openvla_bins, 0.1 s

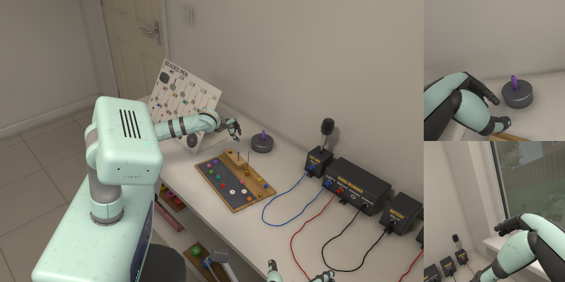R 152 224 595, 45 -13 89, 89 7 -44, 81, tips 13 -10 103, 18 89 104, 3 90 105. L 108 -21 1402, 50 70 51, -28 69 -67, 13, tips 13 -20 104, 13 -56 105, 5 -37 62. Base. Camera 981, 0 -79 -62

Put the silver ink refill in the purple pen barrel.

128 128 128 128 128 128 255 128 128 128 128 128 128 128 128 128 120 133 122 121 123 118 16 129 122 126 129 134 126 128 128 126 128 128 128
